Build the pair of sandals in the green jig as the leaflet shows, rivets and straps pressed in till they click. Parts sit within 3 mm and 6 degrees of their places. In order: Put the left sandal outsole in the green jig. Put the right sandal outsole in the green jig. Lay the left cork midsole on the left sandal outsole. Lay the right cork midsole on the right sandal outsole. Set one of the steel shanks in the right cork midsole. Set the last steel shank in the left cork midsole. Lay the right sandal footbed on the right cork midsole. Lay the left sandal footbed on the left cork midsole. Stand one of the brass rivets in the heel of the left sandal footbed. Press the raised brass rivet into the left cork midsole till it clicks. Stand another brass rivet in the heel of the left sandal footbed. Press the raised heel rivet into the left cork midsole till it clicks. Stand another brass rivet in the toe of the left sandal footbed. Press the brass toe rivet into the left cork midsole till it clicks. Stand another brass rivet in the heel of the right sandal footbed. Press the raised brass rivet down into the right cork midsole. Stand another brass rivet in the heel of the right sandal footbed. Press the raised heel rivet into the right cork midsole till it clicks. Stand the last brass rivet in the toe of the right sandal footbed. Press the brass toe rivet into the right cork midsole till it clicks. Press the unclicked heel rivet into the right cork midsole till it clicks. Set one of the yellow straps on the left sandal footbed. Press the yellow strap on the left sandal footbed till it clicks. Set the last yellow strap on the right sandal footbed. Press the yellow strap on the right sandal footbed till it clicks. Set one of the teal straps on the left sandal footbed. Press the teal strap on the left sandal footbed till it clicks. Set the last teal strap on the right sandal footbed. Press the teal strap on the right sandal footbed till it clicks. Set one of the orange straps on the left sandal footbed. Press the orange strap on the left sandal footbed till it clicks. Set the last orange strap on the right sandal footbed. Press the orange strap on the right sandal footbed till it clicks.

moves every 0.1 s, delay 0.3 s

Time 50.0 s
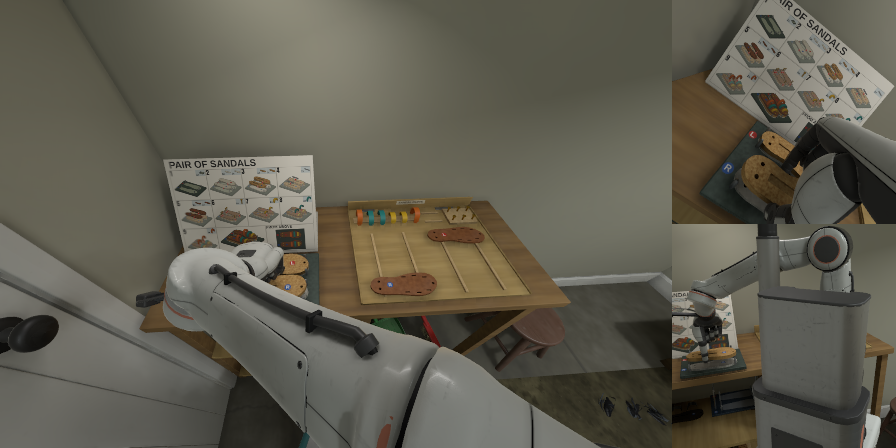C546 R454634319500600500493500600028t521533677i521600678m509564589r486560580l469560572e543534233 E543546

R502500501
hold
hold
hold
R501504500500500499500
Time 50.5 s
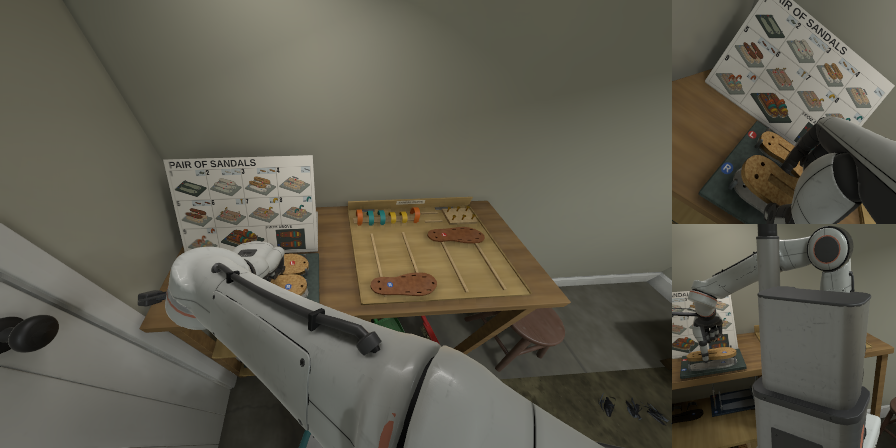C546 R454634319500600500493500600028t521533677i521600678m509564589r486560580l469560572e543534233 E543546

R500509500499500497500
R500512500
R500512499
R501511499
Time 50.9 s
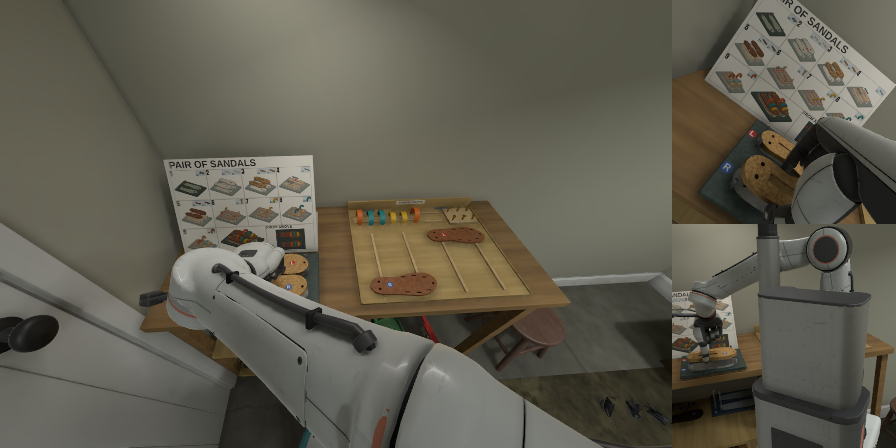C546 R454635319501600499493501600028t521533677i521600678m509564589r486560580l469560572e542535233 E543546

R501510500
R501505500
R501501500
hold
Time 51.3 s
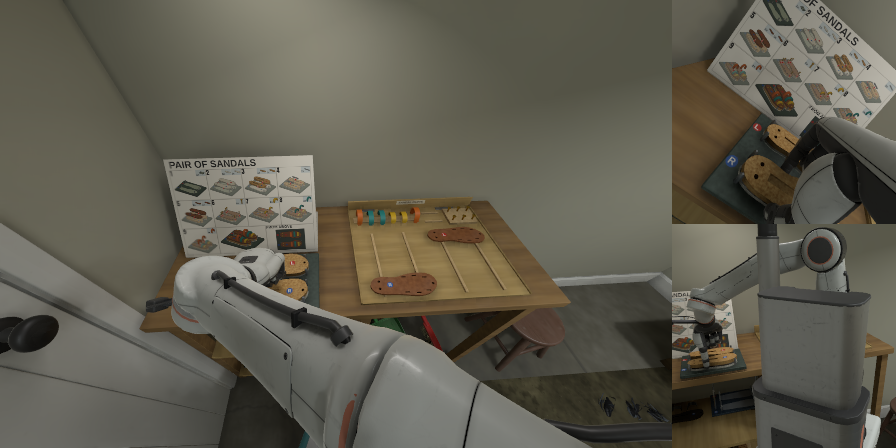C546 R454641319503600499493501600028t521533677i521600678m509564589r486560580l469560572e540535235 E543546

Rt503526494r499501500
Rt502520496i502481496
Rt501507499i501494499r500501500
Rt500499500i500501500r501500500
Rt500499500i500501500
Rt500498500i500501500
Rt500498500i500502500
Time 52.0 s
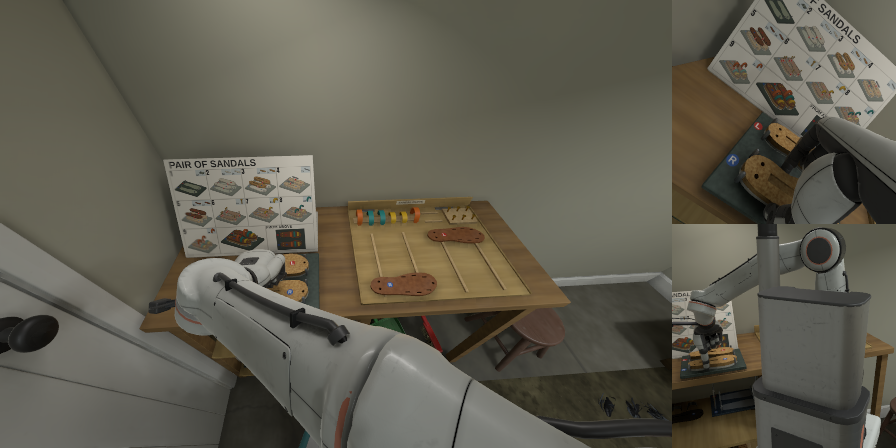C546 R454642319503600499493501600030t521532677i521602678m509564589r486561580l469560572e539535235 E543546

Rt500494500i500505500m500499502r499499502l500499502
Rt500495500i500505500m500499508r499498506l499500504
Rt500497500i500503500m500497511r499498505l500498505
Rm500498511r500498509l501497508
Ri500499500m500500508l502496505
R501493499m500501505r500499506l501500504
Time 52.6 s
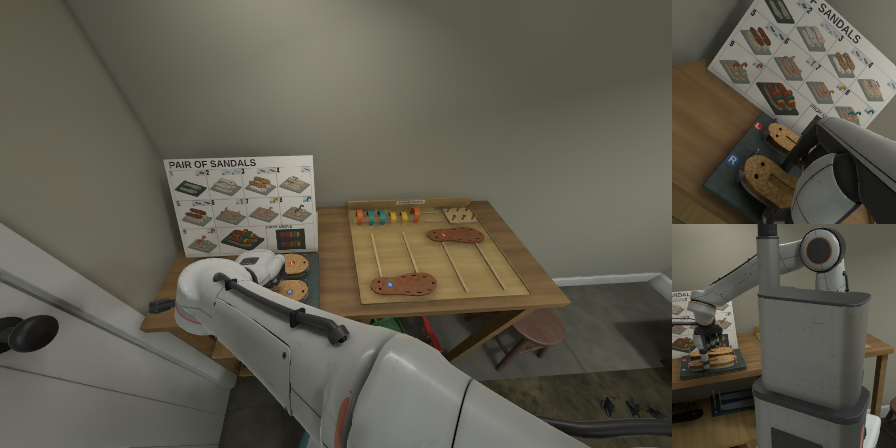C546 R454642319503600499493501600037t521526677i521607678m509563592r486559582l468559574e539535235 E543546

R501486499r500500503l501500502
R501480500r500500503l500500503
R501479500m500500501l500499502
R501480500
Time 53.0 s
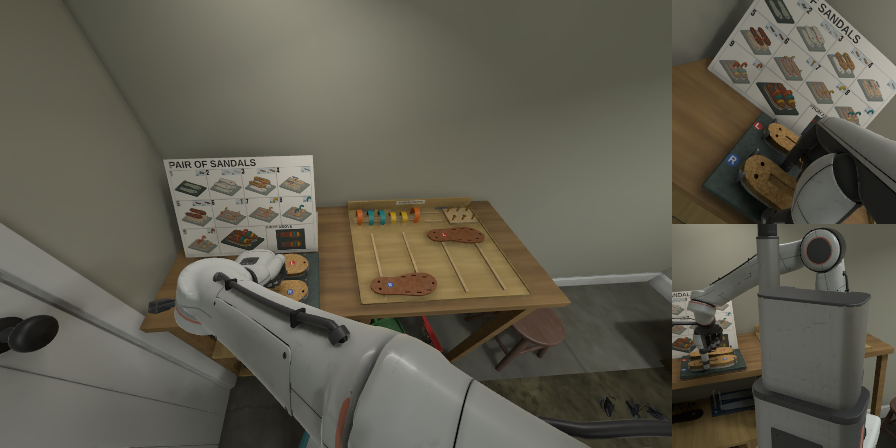C546 R454641319503600499493501600038t521525677i521607678m509562604r486557591l469556582e540535235 E543546

R501483500l501500501
R501490500
hold
hold
